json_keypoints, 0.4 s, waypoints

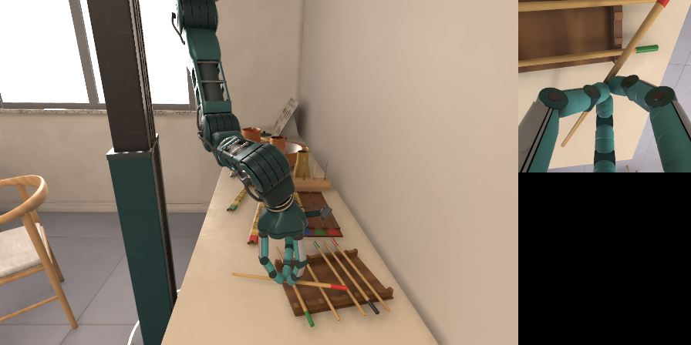R 207 -448 73, 4 -21 -98, -58 -80 15, 2, tips 0 -3 150, 11 6 154, -11 6 154. Base. Camera 38 -867 460, 24 91 -35, 97 -25 1
{"arm": {"points": [201.5, -422.6, 190.0, 212.9, -439.3, 71.2, 200.2, -457.1, 74.5], "thumb": [0.0, -3.0, 149.7], "index": [10.9, 6.3, 154.0], "middle": [-10.8, 6.2, 154.0]}, "base": [0.0, 0.0, 0.000]}

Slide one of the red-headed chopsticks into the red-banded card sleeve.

{"arm": {"points": [172.8, -399.1, 188.8, 184.0, -403.3, 69.0, 166.0, -412.2, 69.3], "thumb": [0.0, 14.5, 137.5], "index": [0.9, 0.3, 148.0], "middle": [0.1, 0.3, 148.0]}, "base": [0.1, 0.0, 0.000]}
